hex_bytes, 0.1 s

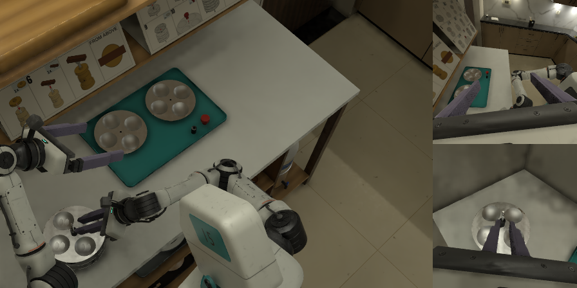R -231 1571 672, -71 70 5, 9 2 100, 22. L -161 1187 721, 69 50 52, 69 -27 -67, 128. Base. Camera 2466, 8 85 52, 100 -10 0

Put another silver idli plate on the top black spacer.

7948EA7947EF8248BADF9800800800800800800000800800800
